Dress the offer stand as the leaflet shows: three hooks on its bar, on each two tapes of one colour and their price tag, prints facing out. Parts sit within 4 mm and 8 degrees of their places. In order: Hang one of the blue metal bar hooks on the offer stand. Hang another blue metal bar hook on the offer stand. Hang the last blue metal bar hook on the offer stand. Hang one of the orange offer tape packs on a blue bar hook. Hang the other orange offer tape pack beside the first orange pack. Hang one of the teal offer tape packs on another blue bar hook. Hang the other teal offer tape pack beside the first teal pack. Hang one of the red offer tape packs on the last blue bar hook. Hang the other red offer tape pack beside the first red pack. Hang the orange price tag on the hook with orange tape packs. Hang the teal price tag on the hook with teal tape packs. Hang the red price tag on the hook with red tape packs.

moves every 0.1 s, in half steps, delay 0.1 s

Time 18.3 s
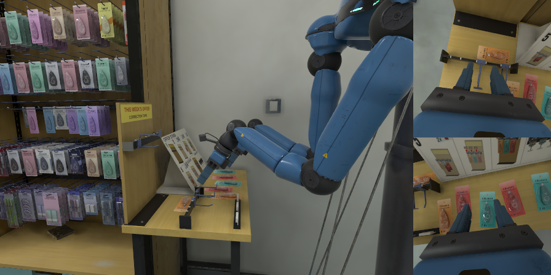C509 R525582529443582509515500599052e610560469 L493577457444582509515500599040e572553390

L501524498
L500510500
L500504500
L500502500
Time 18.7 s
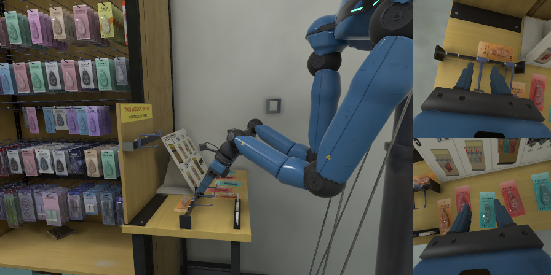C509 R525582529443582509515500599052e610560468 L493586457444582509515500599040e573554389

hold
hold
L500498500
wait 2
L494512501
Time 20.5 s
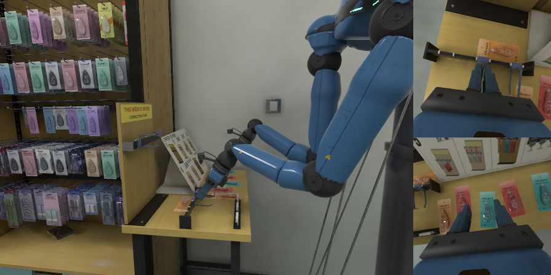C509 R525582529443582509515500599052e610560469 L491595457443582509515500599004e573554389

hold
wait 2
L500484500
L500468500
L502456501
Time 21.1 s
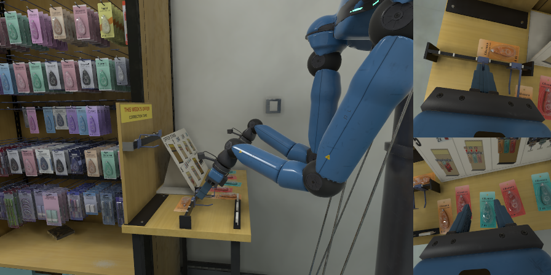C509 R525582529443582509515500599052e610560469 L491593457443582508515500599003e573554389

L500446500
L497428500
L494414501
L485406503
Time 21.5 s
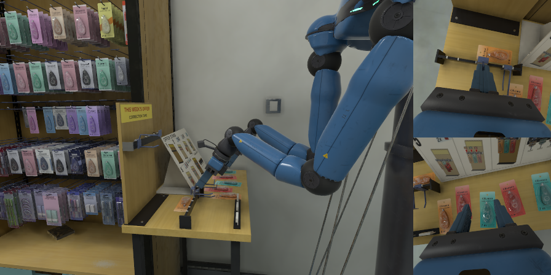C509 R525582529443582509515500599052e610560469 L491581457443582509515500599003e571553390

L472406503
L459410506
L453414508500500497500
L447414509
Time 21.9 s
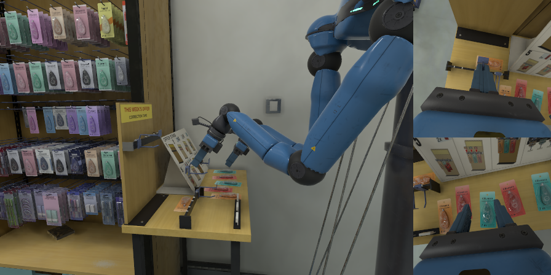C509 R525582529443582509515500599052e610560469 L485560458443582509516500599003e564548398

L445414508
L445416508
L445418508500500500500
L440424508
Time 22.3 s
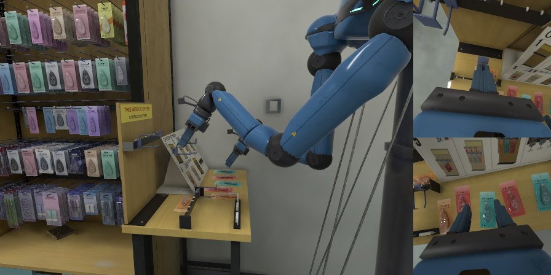C509 R525582529443582509515500599052e610560468 L473542460444583509516500599003e551537406

L437434509500500497500
L440454508
L448474507
L466488504
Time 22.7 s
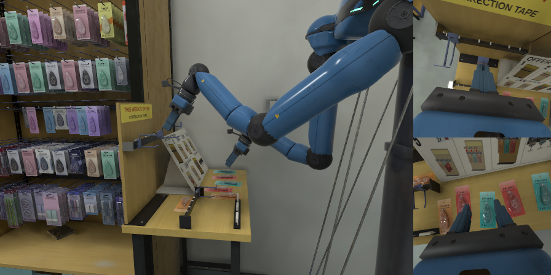C509 R525582529443582509515500599052e610560468 L460528462446584508515500599003e540524412

L483492502
L493496502
L497498500
hold
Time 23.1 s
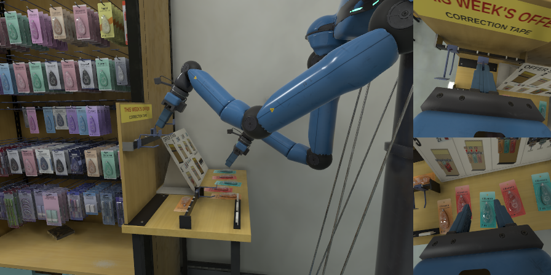C509 R525582529443582509515500599052e610560468 L454526463446584508515500599003e537520413

hold
L500500500
hold
hold
L489500501500500503500
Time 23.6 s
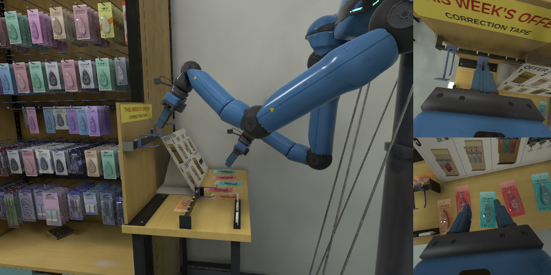C509 R525582529443582509515500599052e610560469 L454526463446583508515500599003e536520413

L476500501
L473502502
L478506503
L487512500
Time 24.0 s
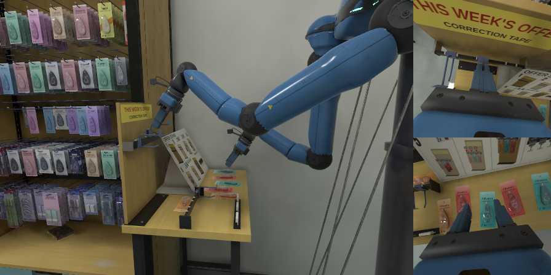C509 R525582529443582509515500599052e610560469 L449526464445583508515500599003e535517413

L497518500
L500520500502500501500
L500520500
L500516500
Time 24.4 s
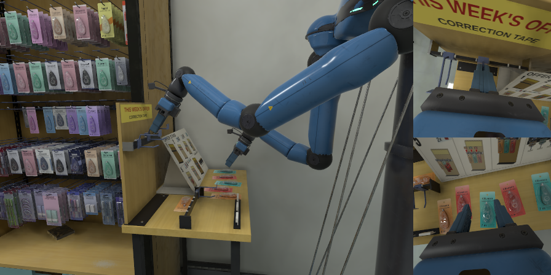C509 R525582529443582509515500599052e610560469 L448531464444583509515500599003e535518412

L500512500
L500508500
hold
hold
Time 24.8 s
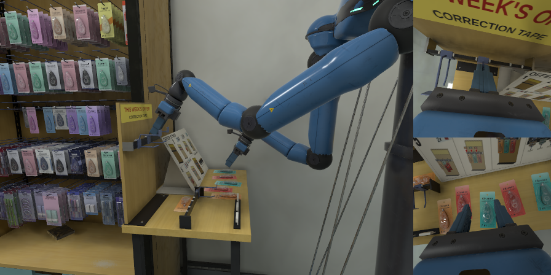C509 R525582529443582509515500599052e610560469 L448533464444583509515500599003e535520412

hold
L500500500500500500537
hold
hold
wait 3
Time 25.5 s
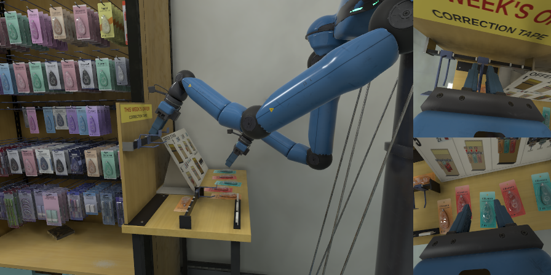C509 R525582529443582509515500599052e610560469 L448533464444583509515500599028e535520412

hold
hold
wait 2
L518498496
L541498494
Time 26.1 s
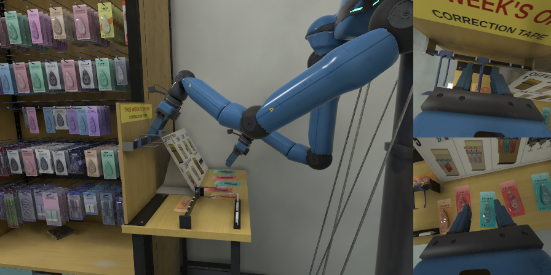C509 R525582529443582509515500599052e610560469 L448533464444583509515500599040e535520412

L566500494
L585504496
L589524507
L585546521
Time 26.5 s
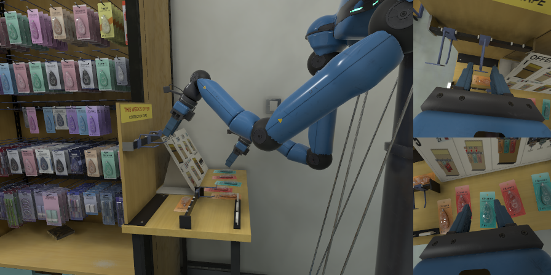C509 R525582529443582509515500599052e610560469 L464534463444582509515499599040e543528410

L578562534
L570570537499500502500
L567572538
L564574538
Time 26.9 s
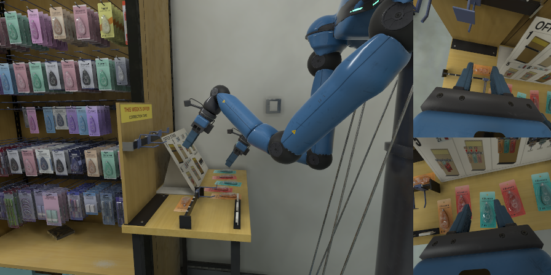C509 R525582529443582509515500599052e610560469 L481548470443582509515500599040e555538409

L560578534
L553584529
L538592523502500501500
L523596513
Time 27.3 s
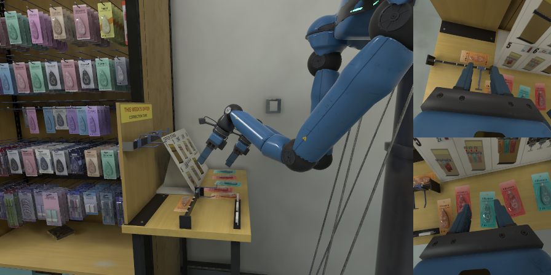C509 R525582529443582509515500599052e610560469 L493566477443582509515500599040e565543407

L511584506
L503566500
L501544498
L500524500
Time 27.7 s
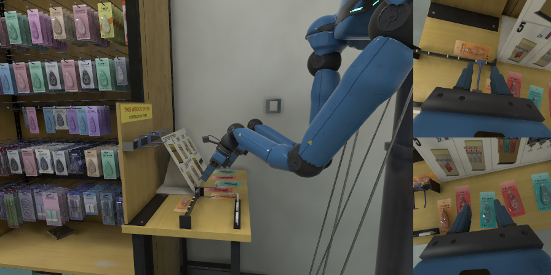C509 R525582529443582509515500599052e610560469 L495584478443582509515500599040e568546404

L499510502
L500504500
hold
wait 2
L498512499
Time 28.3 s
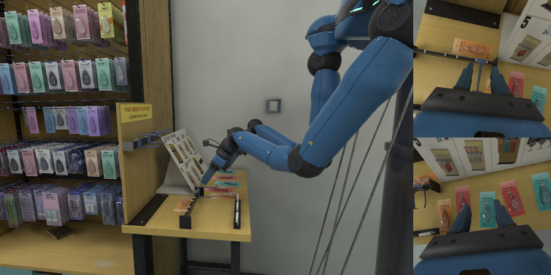C509 R525582529443582509515500599052e610560469 L495586478443582509515500599040e569546404

L496526499498500499491
L496534499
L497532500500500500485
L498524499
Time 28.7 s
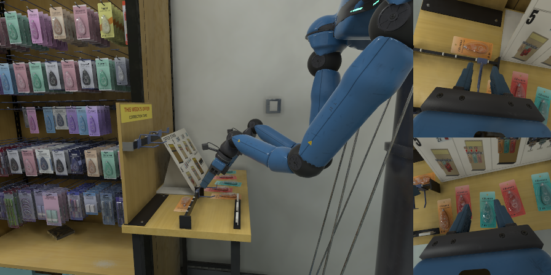C509 R525582529443582509515500599052e610560469 L495591478443582508515500599040e568546404

L500514500501500498487
L500508500
hold
hold
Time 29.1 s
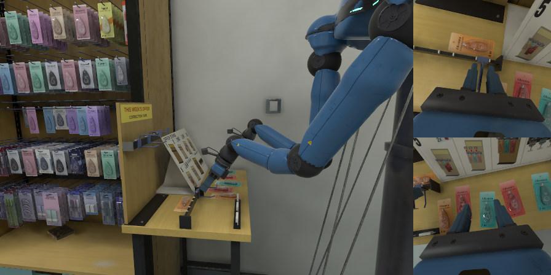C509 R525582529443582509515500599052e610560469 L494595478444582509515500599023e568546404

L500500500500500500477
hold
hold
hold
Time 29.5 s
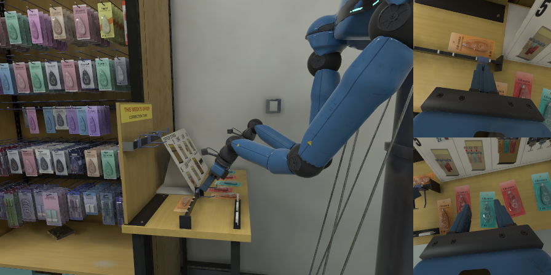C509 R525582529443582509515500599052e610560469 L494595478444582509515500599003e568546404

hold
hold
L500484500
L500468500
L501454498
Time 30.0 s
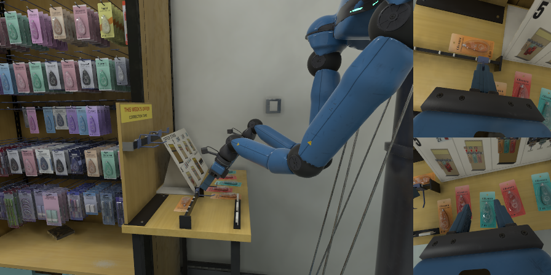C509 R525582529443582509515500599052e610560469 L494593478444582509515500599003e568546404

L500444500
L499428502
L494414501
L483406502
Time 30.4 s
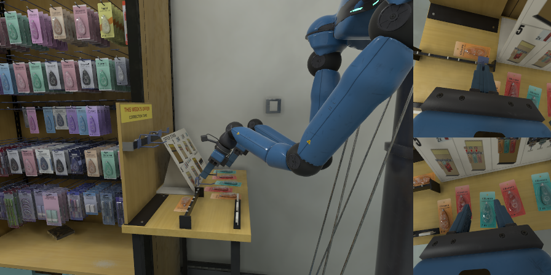C509 R525582529443582509515500599052e610560469 L494579478444582509515499599003e567546405

L471406505
L458410505
L449414506498500499500
L448416507
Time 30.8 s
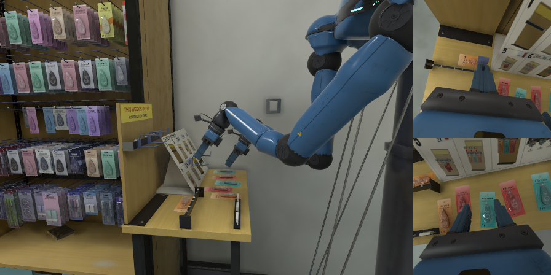C509 R525582529443582509515500599052e610560469 L487558479444582509515500599003e562540411

L448416507
L445414508501500498500
L443416508
L440424508
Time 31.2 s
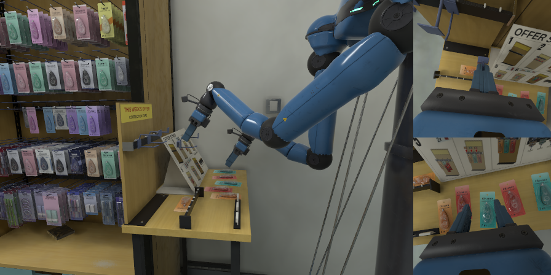C509 R525582529443582509515500599052e610560468 L475539481445583509515500599003e551528418

L435434508500500500500
L440454508
L449474506500500500500
L468488505
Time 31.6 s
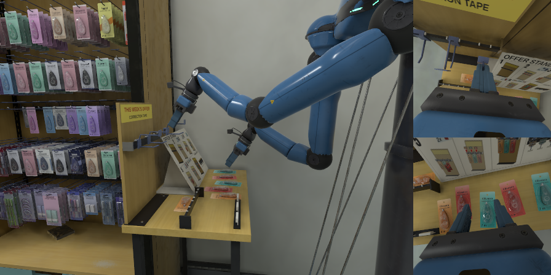C509 R525582529443582509515500599052e610560468 L461527483446584508515500599003e541513423

L482492504
L492496501
hold
L500500500
